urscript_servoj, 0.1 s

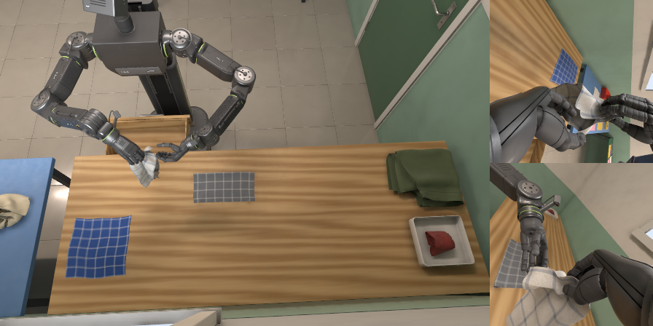R joints 90 19 -68 85 79 -66 10, 575 60 1144, 10 15 -98, 57 80 18, 0, tips 13 37 103, 18 48 105, 3 47 104, -11 43 102, -24 45 92. L joints 71 60 -72 97 143 -43 69, 540 124 1113, -16 -97 19, -64 25 72, 28, tips 13 -19 105, 17 -60 106, 3 -60 105, -10 -60 102, -24 -63 92. Torso joints 724. Base. Camera 1063 432 2217, -38 2 -92, 5 100 0
servoj([1.5664, 0.3337, -1.1801, 1.4809, 1.3819, -1.1434, 0.1825]) # right
rq_move(255) # right
set_thumb([0.013, 0.037, 0.103]) # right
set_index([0.018, 0.048, 0.105]) # right
set_middle([0.003, 0.047, 0.104]) # right
set_ring([-0.011, 0.043, 0.102]) # right
set_little([-0.024, 0.045, 0.092]) # right
servoj([1.2441, 1.0526, -1.2605, 1.7016, 2.5035, -0.7448, 1.2014]) # left
rq_move(165) # left
set_thumb([0.013, -0.019, 0.105]) # left
set_index([0.017, -0.060, 0.106]) # left
set_middle([0.003, -0.060, 0.105]) # left
set_ring([-0.010, -0.060, 0.102]) # left
set_little([-0.024, -0.063, 0.092]) # left
set_torso([0.724])
set_base([0.000, 0.000, 0.0000])

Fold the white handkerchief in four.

set_thumb([0.014, 0.048, 0.097]) # right
set_index([0.017, 0.039, 0.101]) # right
set_middle([0.004, 0.045, 0.103]) # right
servoj([1.2576, 1.0392, -1.2753, 1.7370, 2.4736, -0.7020, 1.2428]) # left
rq_move(164) # left
set_thumb([0.013, -0.018, 0.105]) # left
set_middle([0.003, -0.061, 0.105]) # left
set_ring([-0.010, -0.061, 0.103]) # left
set_little([-0.024, -0.062, 0.092]) # left
